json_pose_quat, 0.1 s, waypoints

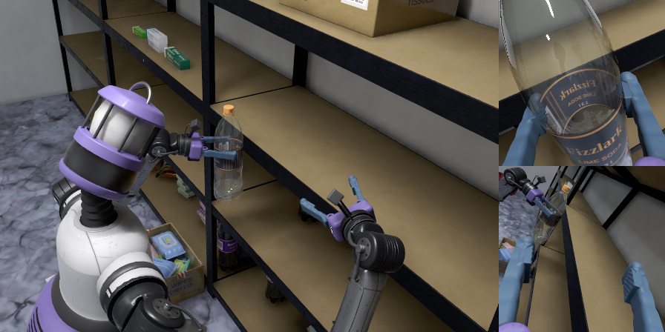R 476 -224 575, 25 97 -7, 92 -22 34, 100. L 508 272 434, 93 -33 -17, -33 -94 0, 81. Camera -153 -901 1197, 45 72 -52, 86 -52 2
{"right": {"position": [0.476, -0.224, 0.575], "rotation": [0.318, -0.493, -0.540, -0.604], "gripper": 0.100}, "left": {"position": [0.508, 0.272, 0.434], "rotation": [0.109, 0.753, -0.130, 0.637], "gripper": 0.081}}

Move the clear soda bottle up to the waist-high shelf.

{"right": {"position": [0.476, -0.224, 0.576]}, "left": {"position": [0.513, 0.278, 0.511], "rotation": [0.086, 0.756, -0.102, 0.641], "gripper": 0.078}}
